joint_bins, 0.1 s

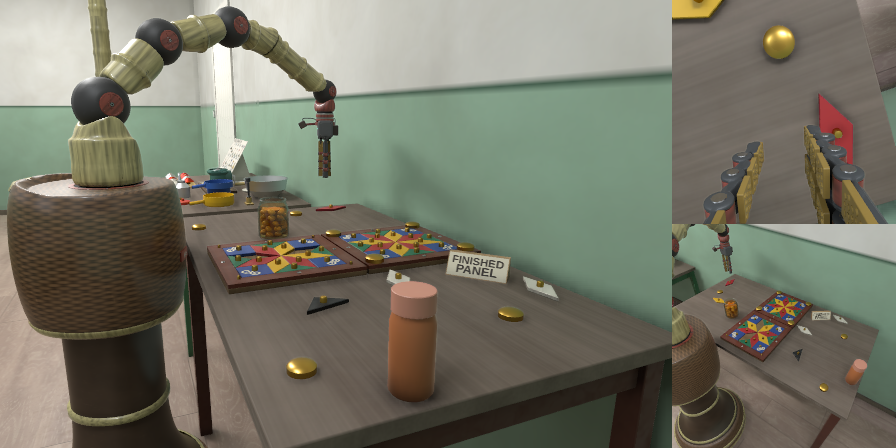R joints -43 46 18 55 0 61 42, 589 522 159, -1 -1 -100, -2 100 -1, 36. Torso joints 315. Base. Camera 524 -1207 371, 6 97 -23, 100 -6 0

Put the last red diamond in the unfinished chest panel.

126 143 122 113 128 133 131 70 128 128 128 128
